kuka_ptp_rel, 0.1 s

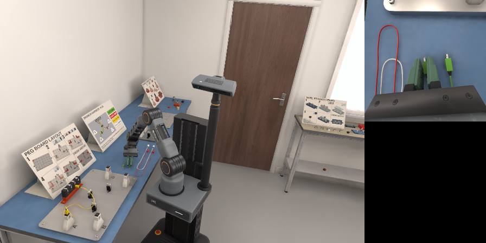R joints 110 37 106 26 73 -156, 12 -361 23, 57 33 -75, 50 -87 0, 10. Torso joints 466. Base. Camera 1106 553 987, -82 -40 -41, -47 88 7

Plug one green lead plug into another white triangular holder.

PTP_REL {A1 0.01, A2 -1.62, A3 0.16, A4 -0.18, A5 1.29, A6 0.65}
GRIP(0.0)
